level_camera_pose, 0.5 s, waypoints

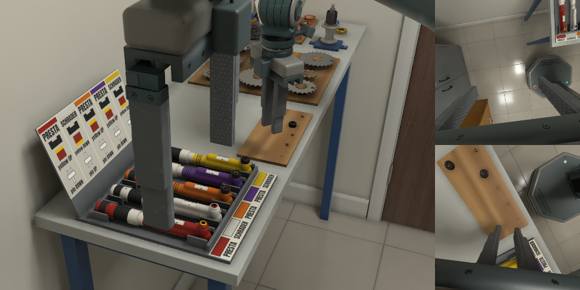R 123 610 1071, 0 100 -1, 49 0 -87, 27. L -19 290 426, 0 100 0, 38 0 92, 128. Base. Camera 1542, 0 53 85, 100 -1 0
R531652518500600499549500413027 L495572356500600500538500592128 B500500500

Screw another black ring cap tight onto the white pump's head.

R545655545500600500597500474027 L495572357500600500538500592128
